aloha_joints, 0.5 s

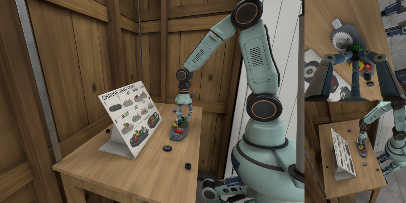R joints 14 0 129 4 39 -139, 314 -77 66, 0 0 -100, -53 85 0, 18, tips 0 -16 146, 15 8 146, -14 9 146. Torso joints 155. Base. Camera 215 718 404, 33 -90 -29, -94 -34 -2
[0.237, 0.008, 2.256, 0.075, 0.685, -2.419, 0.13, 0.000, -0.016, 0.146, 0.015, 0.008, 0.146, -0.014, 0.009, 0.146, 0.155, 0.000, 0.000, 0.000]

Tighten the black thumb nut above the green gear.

[0.234, 0.008, 2.258, 0.070, 0.682, -1.303, 0.02, 0.000, -0.008, 0.142, 0.003, 0.003, 0.140, -0.003, 0.001, 0.140, 0.155, 0.000, 0.000, 0.000]
